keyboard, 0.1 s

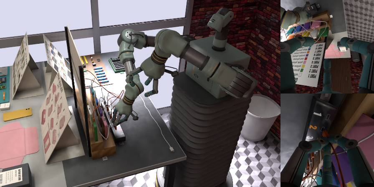R -98 1030 1143, -39 92 -7, -89 -40 -22, 0, tips 0 -4 146, 10 5 148, -7 4 148. L 26 656 944, -35 93 12, 45 29 -84, 61, tips 0 38 141, 34 -19 141, -33 -19 141. Base. Camera 1116, 2 59 81, 100 -3 0

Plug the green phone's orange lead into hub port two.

R> f1
